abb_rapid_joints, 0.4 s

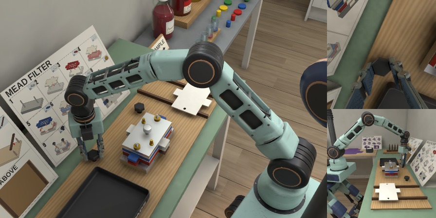R joints -10 44 21 75 -16 64 -108, 575 231 844, 0 0 -100, -63 -77 0, 35. Torso joints 239. Base. Camera -52 665 1824, 42 -54 -73, -79 -62 1
MoveAbsJ [-10.1,44.0,21.3,75.5,-16.3,63.7,-107.6], vmax, fine, tool0;
g_MoveTo 34.6;
Set_torso [239.5];
Set_base [0.0,0.0,0.0];

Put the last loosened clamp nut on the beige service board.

MoveAbsJ [-10.0,44.0,21.3,75.5,-16.3,63.7,-107.6], vmax, fine, tool0;
g_MoveTo 51.8;
